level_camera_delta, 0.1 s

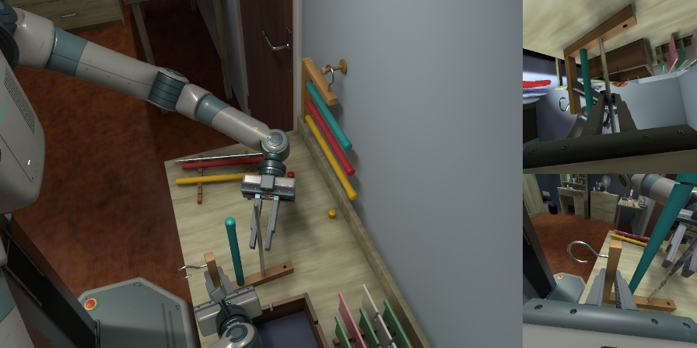R -162 916 521, -32 45 83, 93 0 36, 19. L -52 865 570, -17 31 -94, 98 0 -18, 24. Base. Camera 1029, -4 74 67, 100 6 0

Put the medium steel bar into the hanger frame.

R500501500500500500481 L500498500502499500500 B500500500
